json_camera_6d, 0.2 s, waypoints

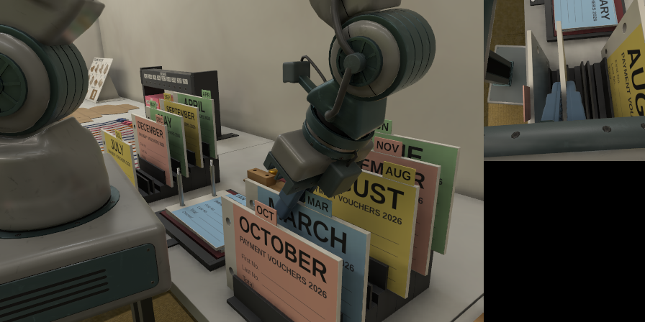R 59 57 485, -28 67 69, 81 -21 54, 5. Base. Camera 364, -5 -95 -31
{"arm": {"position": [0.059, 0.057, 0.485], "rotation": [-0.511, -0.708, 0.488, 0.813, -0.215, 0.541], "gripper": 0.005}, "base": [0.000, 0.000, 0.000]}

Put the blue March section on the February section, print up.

{"arm": {"position": [0.059, 0.049, 0.483], "rotation": [-0.512, -0.707, 0.489, 0.814, -0.215, 0.540], "gripper": 0.000}, "base": [0.000, 0.000, 0.000]}
